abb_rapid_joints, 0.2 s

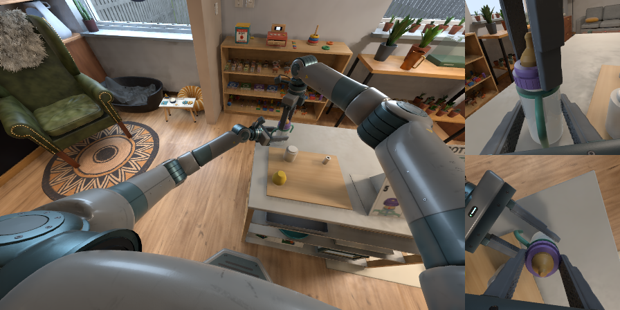R joints 84 9 -81 50 -100 92 -25, 777 -78 125, 0 0 -100, 91 -42 0, 57. L joints 42 15 -50 79 -120 30 -21, 780 -80 54, 56 -75 -35, -80 -60 0, 59. Torso joints 683. Base. Camera 131 20 622, 61 16 -78, 25 -97 0
T_ROB_R: MoveAbsJ [84.0,8.8,-81.0,50.2,-99.7,92.3,-24.6], vmax, fine, tool0;
T_ROB_R: g_MoveTo 57.4;
T_ROB_L: MoveAbsJ [42.4,15.1,-49.6,78.8,-120.2,30.4,-20.7], vmax, fine, tool0;
T_ROB_L: g_MoveTo 58.8;
Set_torso [682.6];
Set_base [0.0,0.0,0.0];

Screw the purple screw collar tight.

T_ROB_R: MoveAbsJ [83.6,9.0,-80.0,50.9,-101.0,92.6,10.3], vmax, fine, tool0;
T_ROB_R: g_MoveTo 47.5;
T_ROB_L: MoveAbsJ [42.3,15.1,-49.6,78.9,-120.4,30.2,-20.8], vmax, fine, tool0;
T_ROB_L: g_MoveTo 49.0;
Set_base [0.0,0.1,0.0];
